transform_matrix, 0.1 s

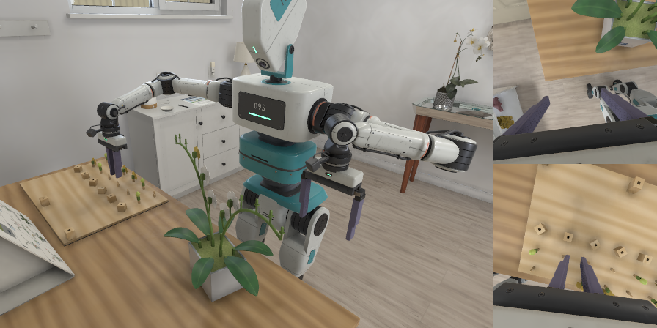R 452 -497 109, 5 0 -100, 11 -99 0, 28. L 280 359 217, 0 0 -100, 0 -100 0, 128. Base. Camera 929 673 713, -66 -61 -43, -69 72 2
right matrix: 0.993 0.106 0.047 0.452 0.106 -0.994 0.001 -0.497 0.047 0.004 -0.999 0.109; gripper: 0.028
left matrix: 1.000 0.000 0.000 0.280 0.000 -1.000 -0.001 0.359 0.000 0.001 -1.000 0.217; gripper: 0.128
base: 0.000 0.000 0.000

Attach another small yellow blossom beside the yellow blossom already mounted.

base: 0.000 0.000 -0.023
